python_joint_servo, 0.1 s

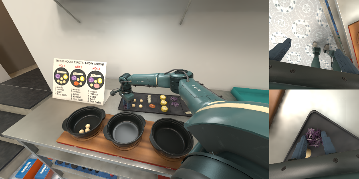R joints 77 45 -93 67 -94 74 -66, 556 -344 16, 2 0 -100, 100 -2 2, 35. L joints 105 47 -95 88 -80 96 -139, 507 259 242, 0 0 -100, 0 -100 0, 110. Torso joints 381. Base. Head -38 35. Camera 98 -54 527, 65 -51 -57, -62 -79 0
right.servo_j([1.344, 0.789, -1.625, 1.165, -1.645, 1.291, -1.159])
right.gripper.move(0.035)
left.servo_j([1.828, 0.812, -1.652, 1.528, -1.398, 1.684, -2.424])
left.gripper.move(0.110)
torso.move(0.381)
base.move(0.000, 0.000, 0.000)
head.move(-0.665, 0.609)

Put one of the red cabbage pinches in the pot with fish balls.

right.servo_j([1.342, 0.788, -1.626, 1.164, -1.647, 1.287, -1.159])
right.gripper.move(0.031)
left.servo_j([1.828, 0.811, -1.652, 1.526, -1.398, 1.684, -2.424])
